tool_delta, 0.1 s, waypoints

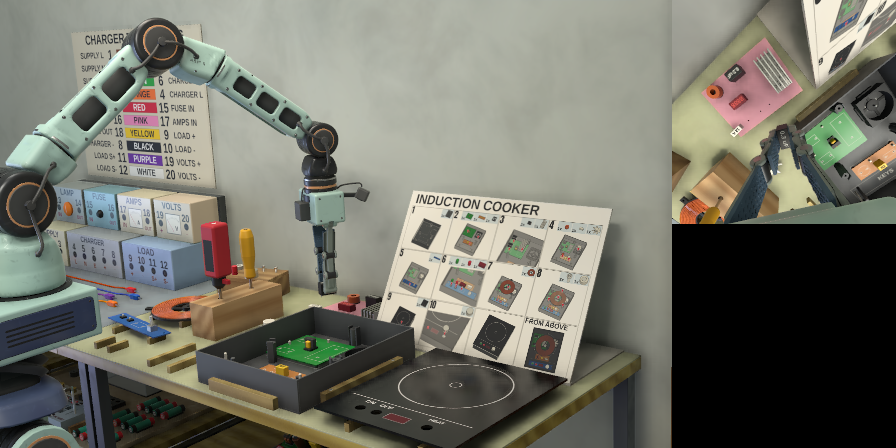R -51 507 1815, 0 100 0, 37 0 -93, 17. Base. Camera 613, -1 21 98, 100 7 0

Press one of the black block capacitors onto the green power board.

R485512501500500444492 B500501500
